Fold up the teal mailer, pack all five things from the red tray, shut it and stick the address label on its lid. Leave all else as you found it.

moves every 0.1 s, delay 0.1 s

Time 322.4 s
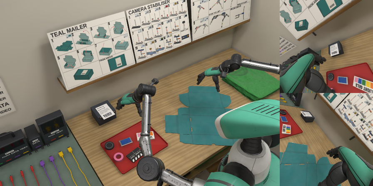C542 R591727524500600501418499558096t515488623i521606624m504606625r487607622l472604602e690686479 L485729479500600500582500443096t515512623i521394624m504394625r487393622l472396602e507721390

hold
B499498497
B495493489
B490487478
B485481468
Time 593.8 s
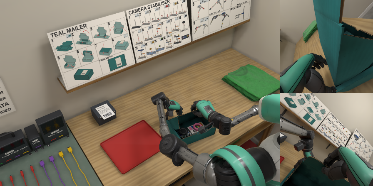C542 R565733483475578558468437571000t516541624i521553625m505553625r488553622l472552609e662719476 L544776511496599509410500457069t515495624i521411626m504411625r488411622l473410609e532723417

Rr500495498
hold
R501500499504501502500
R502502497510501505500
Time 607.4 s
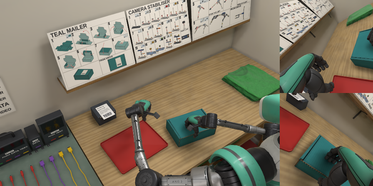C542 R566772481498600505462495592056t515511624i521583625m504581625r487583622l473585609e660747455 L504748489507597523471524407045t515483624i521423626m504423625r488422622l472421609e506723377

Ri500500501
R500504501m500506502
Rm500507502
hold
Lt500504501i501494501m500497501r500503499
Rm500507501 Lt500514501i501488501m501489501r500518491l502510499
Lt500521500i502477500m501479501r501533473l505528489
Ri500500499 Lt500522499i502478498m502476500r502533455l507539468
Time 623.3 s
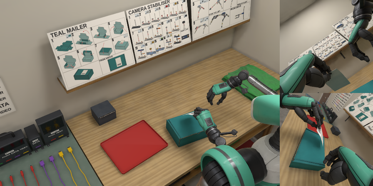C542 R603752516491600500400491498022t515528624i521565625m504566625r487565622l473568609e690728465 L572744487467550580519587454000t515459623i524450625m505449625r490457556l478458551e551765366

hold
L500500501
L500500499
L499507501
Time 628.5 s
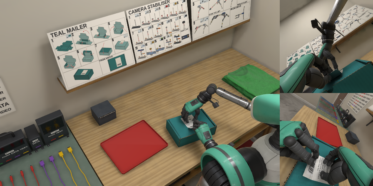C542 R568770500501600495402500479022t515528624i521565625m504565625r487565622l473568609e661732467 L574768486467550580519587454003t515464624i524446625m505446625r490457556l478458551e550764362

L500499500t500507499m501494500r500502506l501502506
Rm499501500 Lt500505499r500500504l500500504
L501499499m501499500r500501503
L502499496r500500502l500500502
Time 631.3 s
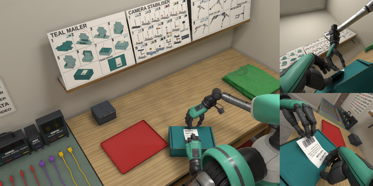C542 R572770490501600495402500479021t517529624i521565625m504565625r487565622l473568609e669736465 L565766458500553585500585447016t516469625i523439625m506439625r490460566l479461560e515741338

R501493500 L500500501t499507499i500493500m500493500
R500482498500501500500 L500499502t501505499
R496480490500506500500t500499500 L500498502
R493487481500512500500t501501500 L500498501t501500500
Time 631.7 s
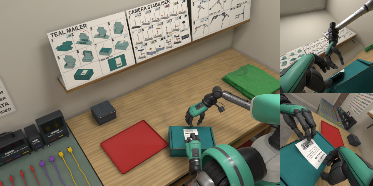C542 R572765489501600495402500481023t514528624i521565625m504566625r487565622l473568609e669735465 L564766458500553585500585447027t514475624i523433625m506433625r490460566l479461560e515741338

R492495476499515500500t501501500 L500498501
R491497475500516500500 L500498501
R490499475500516500500 L500498501
R491500476500515500500 L500498502
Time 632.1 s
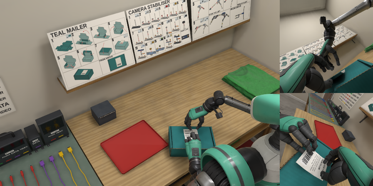C542 R568763479500600495400500503022t515529624i521565625m504566625r487565622l473568609e670738464 L564765459499553585500585447028t515474624i523432625m506432625r490460566l479461560e515741338

R493507480500512500500
R495513485500509500500 L501499501
R497515492 L501499501
R499513498
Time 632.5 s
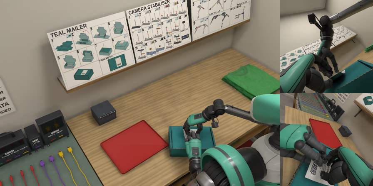C542 R565767471499600495402500520022t515529624i521565625m504566625r487565622l473568609e670742460 L565765459500553585500585447028t515474624i523432625m506432625r490460566l479461560e515741338

R500512500
R501511500
R501507500
Rm500500501
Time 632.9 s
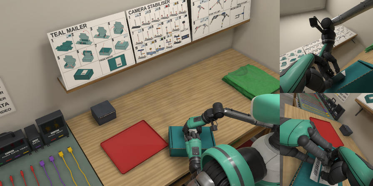C542 R565771471499600496402500520022t515529624i521565625m504565625r487565622l473568609e670743459 L565765459500553585500585447028t515474624i523432625m506432625r490460566l479461560e515741339

hold
hold
hold
L499500498
L499500496
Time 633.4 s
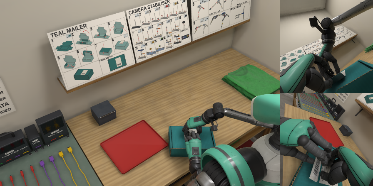C542 R565771471499600496402499520022t515529624i521565625m504565625r487565622l473568609e670743459 L565765459500553585500585447028t515474624i523432625m506432625r490460566l479461560e515741339

Rt501500500 L500500496
R501506500m500500501 L500500496
Rm500500502 L500501496
L500501496
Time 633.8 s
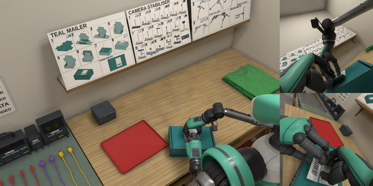C542 R565771471499600496402499520022t515528624i521565625m504565625r487565622l473568609e670743459 L564765457500553585500585447028t515474624i523432625m506432625r490460566l479461560e515740337

hold
Rm500501502
hold
Rm500502502
hold
Rm500503502
R503506503 L492494501t500506500i500494500m500494500e491492502
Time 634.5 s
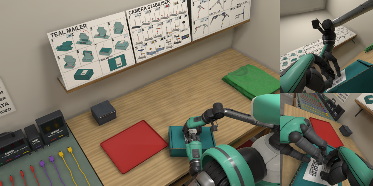C542 R565771471498600496402499519021t515528624i521565625m504564625r487565622l473568609e670743459 L565765456500553585500585447028t515474624i523432625m506432625r490460566l479461560e514739337

R504506508 L479485501t500512500i500489500m500488500
R505506514499501499500m500503502 L468481502498500500500t500512500i500488500m500488500
R506506517t499500500 L464484504495501500500
R506506517m499504502 L462489505494501500500
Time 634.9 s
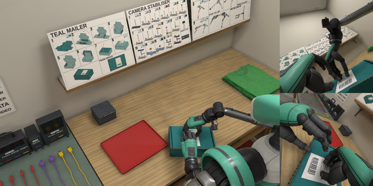C542 R565771473498600496402499520021t517529624i521565625m504564625r487565622l473568609e671743459 L556760456500554584500584446047t515484624i523422625m506422625r490460566l479461560e508731337

R506506517 L461491506493501500500
R506506517m499505502 L460493506492501500500
R506506517t498499501m499506503 L460493506492500500500
R506507517 L460493506492500501500
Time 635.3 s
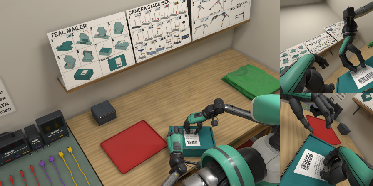C542 R567771479498600496402499520020t516529624i521565625m504563625r487565622l473568609e672742460 L540756458502562578499578438053t515487624i523419625m506419625r490460566l479461560e498712339

R506507517 L460493507492501501500
R506507517t497498500m499506503 L460493507492501500500
R506507517t497497500 L460493507492501500500
R507508518 L460493506492501501500
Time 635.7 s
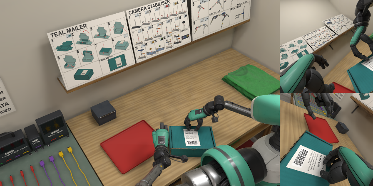C542 R569770485498600495402499520020t517530625i521565625m504565626r487565622l473568609e672740461 L523753460502571570498570429053t515487624i523419625m506419625r490460566l479461560e493692343

R507508517t496496500 L460493507492501501500
R506508514 L469495505494500500500
Rt494495501m500503501 L484498503497500500500
Rt494495501
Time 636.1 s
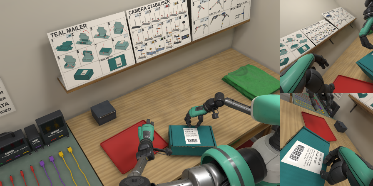C542 R570770491498600495402499520021t517530624i521565625m504567626r487565622l473568609e672739462 L507751461503578562496563422053t515487624i523419625m506419625r490460566l479461560e494682344

Rm500502500
Rt493494501m500501500
Rt493493501
Rt493494501m500498499
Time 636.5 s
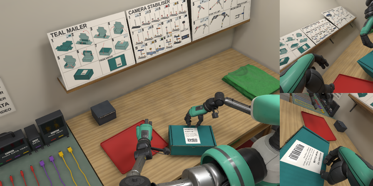C542 R571770491498600495402499520022t516530624i521565625m504569626r487565622l473568609e672739462 L506751461503578562496562422053t515487624i523419625m506419625r490460566l479461560e494682344

Rm500497499 L500501503
Rt494494501
hold
Rt494493501
